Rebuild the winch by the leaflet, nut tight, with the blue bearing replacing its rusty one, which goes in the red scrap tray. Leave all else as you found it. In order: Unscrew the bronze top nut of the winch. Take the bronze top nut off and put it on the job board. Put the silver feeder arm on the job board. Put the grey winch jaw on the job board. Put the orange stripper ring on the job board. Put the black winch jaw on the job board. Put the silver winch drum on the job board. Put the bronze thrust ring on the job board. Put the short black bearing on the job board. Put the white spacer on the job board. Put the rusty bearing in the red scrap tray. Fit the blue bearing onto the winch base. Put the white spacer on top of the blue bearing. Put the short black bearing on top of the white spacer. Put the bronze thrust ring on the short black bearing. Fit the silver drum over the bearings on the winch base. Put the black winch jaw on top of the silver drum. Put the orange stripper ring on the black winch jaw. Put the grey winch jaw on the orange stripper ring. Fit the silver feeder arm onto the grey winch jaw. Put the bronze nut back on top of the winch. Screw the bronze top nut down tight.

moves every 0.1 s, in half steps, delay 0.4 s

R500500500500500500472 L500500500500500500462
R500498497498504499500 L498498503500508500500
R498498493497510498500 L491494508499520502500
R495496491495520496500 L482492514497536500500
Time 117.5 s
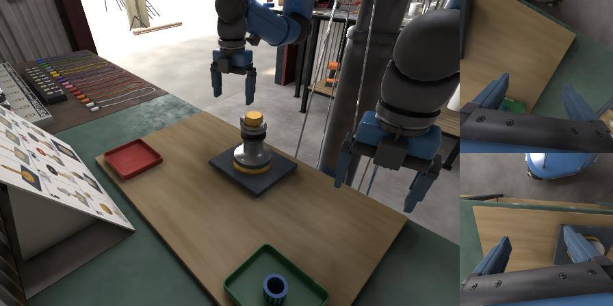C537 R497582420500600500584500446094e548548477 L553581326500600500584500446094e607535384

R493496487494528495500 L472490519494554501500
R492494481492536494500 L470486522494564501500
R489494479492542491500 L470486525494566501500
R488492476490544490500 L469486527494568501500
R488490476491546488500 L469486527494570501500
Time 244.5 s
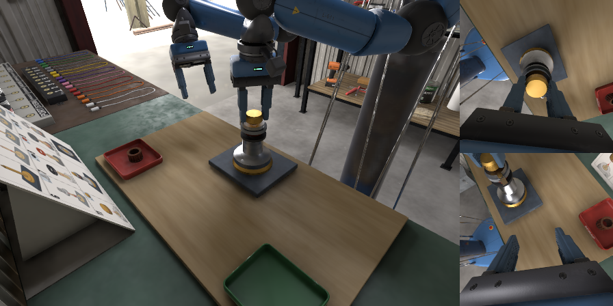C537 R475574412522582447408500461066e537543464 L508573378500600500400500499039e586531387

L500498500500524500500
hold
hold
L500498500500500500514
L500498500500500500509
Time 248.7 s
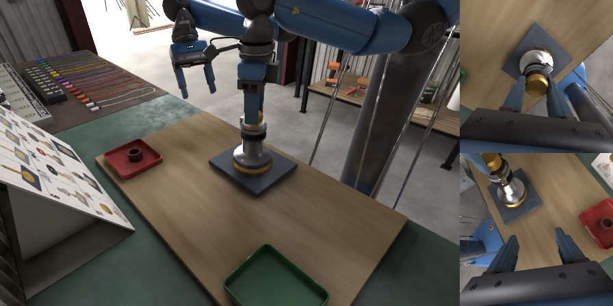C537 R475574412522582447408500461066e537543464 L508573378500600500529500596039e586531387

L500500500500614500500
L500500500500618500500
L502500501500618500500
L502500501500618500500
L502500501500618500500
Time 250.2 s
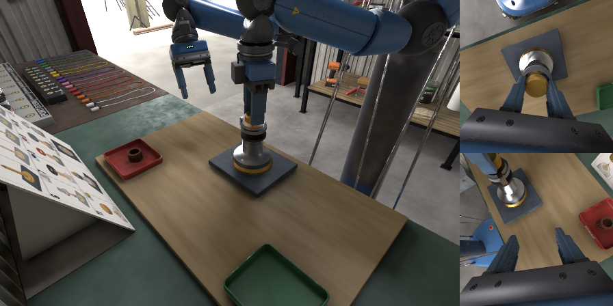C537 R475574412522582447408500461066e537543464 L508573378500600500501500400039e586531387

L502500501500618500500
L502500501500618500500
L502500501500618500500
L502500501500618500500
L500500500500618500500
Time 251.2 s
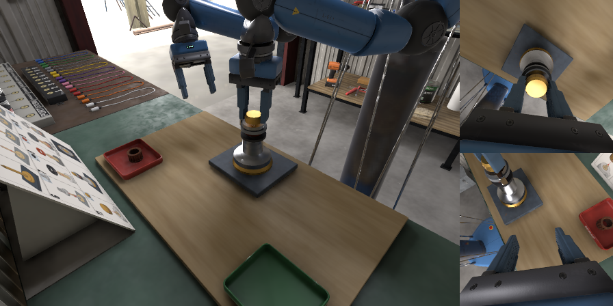C537 R475574412522582447408500461066e537543464 L508574378500600500421500561039e586531387

hold
L502500501500500500500
L502500501500492500500
L500500500500450500500
L500500500500406500500
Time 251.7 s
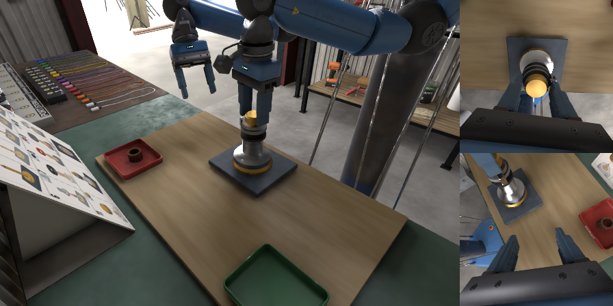C537 R475574412522582447408500461066e537543464 L508574378500600500443500582049e586531387

L500500500500386500500
L500498500500382500500
L500498500500382500500
L500500500500382500500
L502500501500382500500
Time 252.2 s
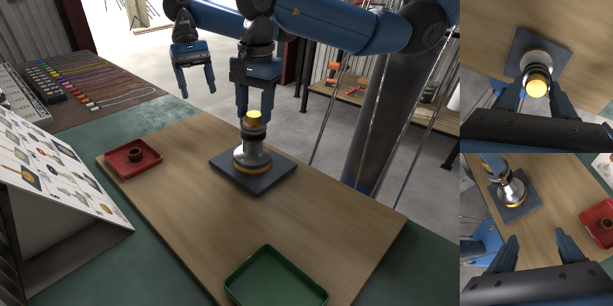C537 R475574412522582447408500461066e537543464 L508574378500600500407500537049e586531387

L502500501500382500500
L500498500500382500500
L500500500500382500500
L500500500501382498500
L500500500501382498500
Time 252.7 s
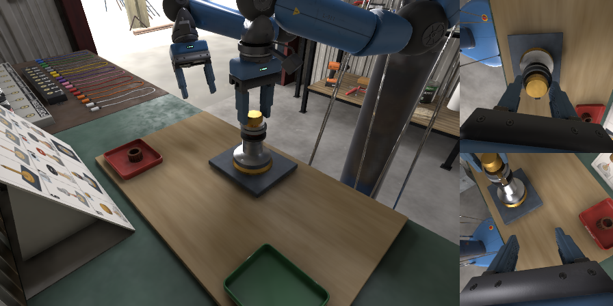C537 R475574412522582447408500461066e537543464 L509574378500600500426500432049e587531387

L500498500500382500500
L502498501500382500500
L502500501500382500500
L500500500500382500500
L500500500500382500500
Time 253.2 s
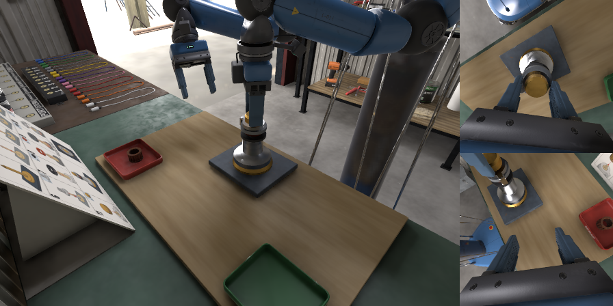C537 R475574412522582447408500461066e537543464 L508574378500600500518500402049e586531387

L500498500500382500500
L500500500500382500500
L500500500500382500500
L500500500500382500500
L500498500500382500500
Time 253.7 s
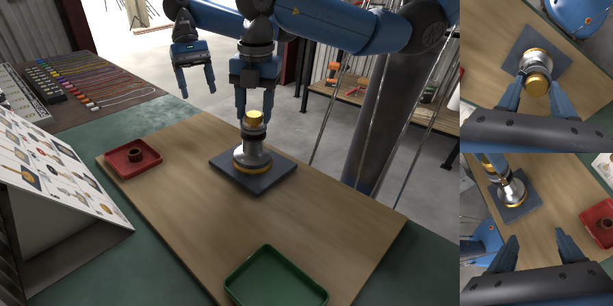C537 R475574412522582447408500461066e537543464 L508574378500600500596500473049e586531387

L502498501500382500500
L502500501500390500480
L500500500500432500500
L500500500500476500500
hold
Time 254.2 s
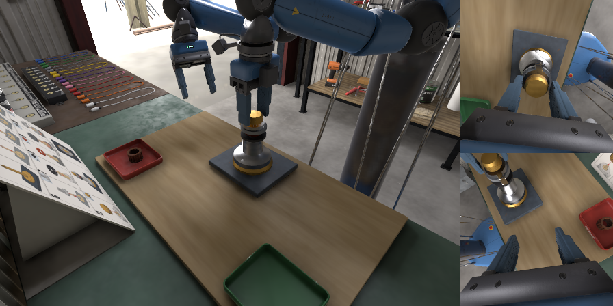C537 R475574412522582447408500461066e537543464 L508574378500600500566500575049e586531387

hold
hold
hold
hold
L502500501500550500500
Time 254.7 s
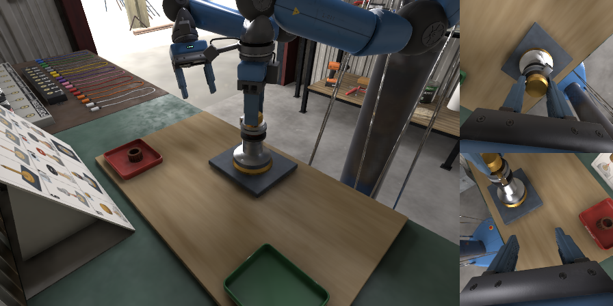C537 R475574412522582447408500461066e537543464 L508574378500600500530500595039e586531387

L502500501500600500500
L502500501500616500500
L502500501500618500500
L500500500500618500500
L500500500500618500500
L500500500499618502500
L500500500500618500500
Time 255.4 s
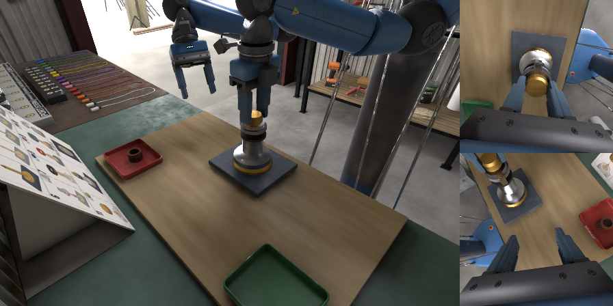C537 R475574412522582447408500461066e537543464 L508574378500600500590500544039e586531387

L502500501500618500500
L502500501502618501500
L502500501500618500500
L500500500500618500500
L500500500502620501500
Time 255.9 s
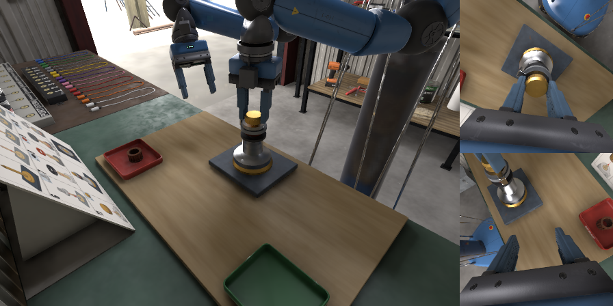C537 R475574412522582447408500461066e537543464 L508574378500600500585500448039e586531387

L500500500500620500500
L500500500500618500500
L502500501500618500500
L502500501500618500500
L502500501500618500500
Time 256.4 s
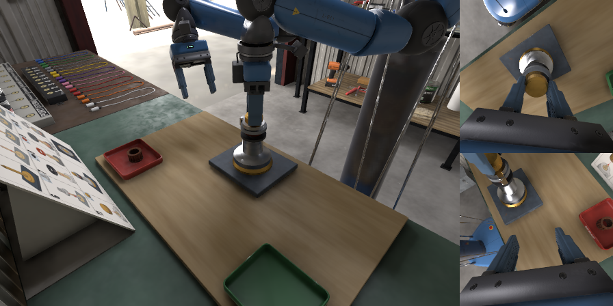C537 R475574412522582447408500461066e537543464 L508574378500600500489500401039e586531387

L502500501500618500500
L502500501500618500500
L502500501500618500500
L502500501500618500500
L502500501500618500500
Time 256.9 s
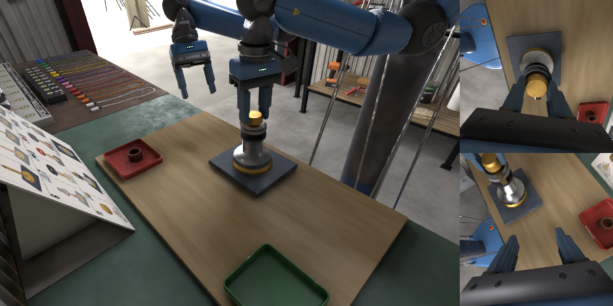C537 R475574412522582447408500461066e537543464 L508574378500600500406500466039e587531387

L502500501500610500514
L502500501500570500509
hold
L500498500
L500498500500500500500
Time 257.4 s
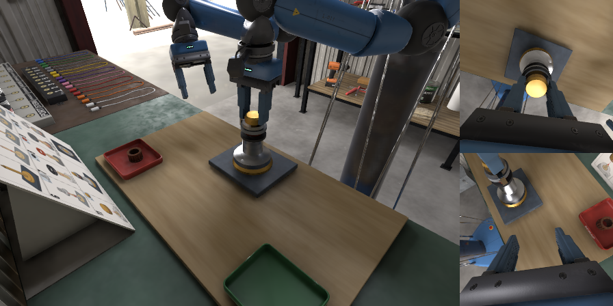C537 R475574412522582447408500461066e537543464 L508574378500600500428500569039e586531387

hold
L500500500500492500500
L500500500500452500500
L500498500500408500500
L500498500500390500500
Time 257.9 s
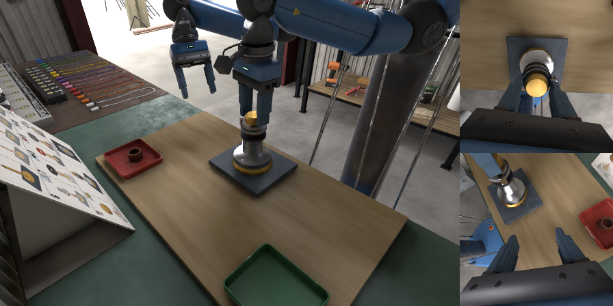C537 R475574412522582447408500461066e537543464 L509574378500600500444500583048e586531387

L500500500500386500500
L500500500500386500500
L500500500500386500500
L500500500500386500500
L502500501500386500500
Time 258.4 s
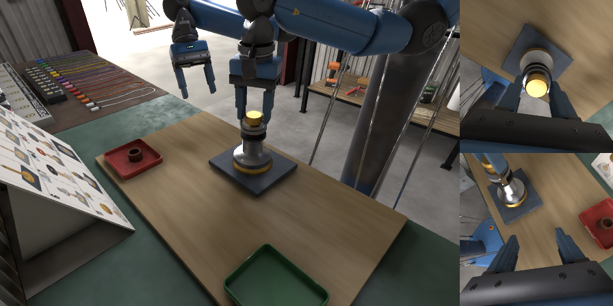C537 R475574412522582447408500461066e537543464 L509574378500600500404500529048e586531387

L502498501500384500500
L500498500501386498500
L500498500501386498500
L500500500500386500500
L500500500500386500500
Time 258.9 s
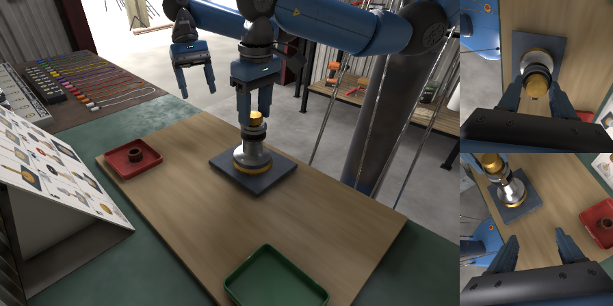C537 R475574412522582447408500461066e537543464 L509574378500600500430500429048e587531387

L500500500500386500500
L500500500500386500500
L502500501500386500500
L502498501500386500500
L500498500500386500500
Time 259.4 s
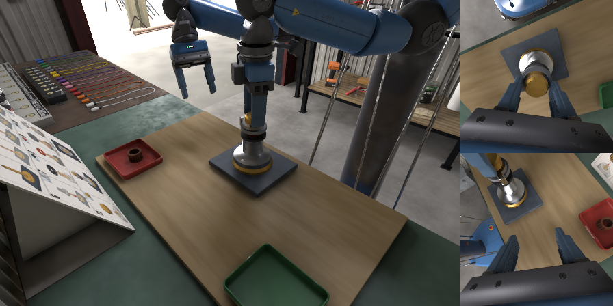C537 R475574412522582447408500461066e537543464 L508574378500600500530500405048e586531387

L500500500500386500500
L500500500500394500480
L500500500500434500500
L500498500500476500500
hold
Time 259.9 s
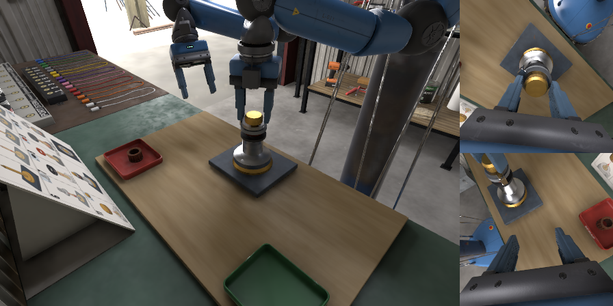C537 R475574412522582447408500461066e537543464 L508574378500600500598500482048e586531387

hold
hold
L502500501500508500500
L502500501500548500500
L502500501500592500500
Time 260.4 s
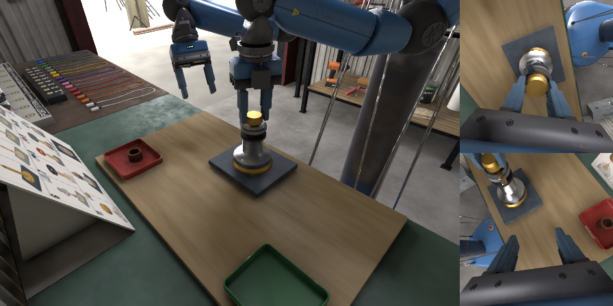C537 R475574412522582447408500461066e537543464 L508574378500600500597500522039e586531387

L502500501500610500500
L500500500500614500500
L500500500500614500500
L502500501500614500500
L502500501500614500500
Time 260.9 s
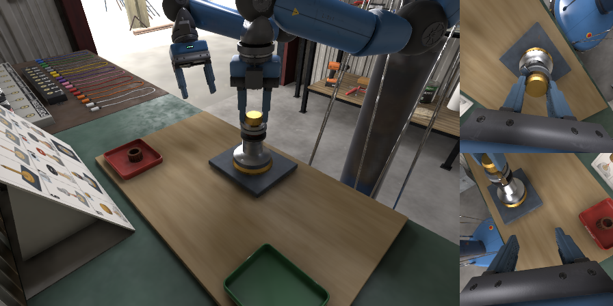C537 R475574412522582447408500461066e537543464 L508574378500600500597500476039e586531387

L502500501500614500500
L502500501500614500500
L502500501500616500500
L502500501500616500500
L502500501500614500500
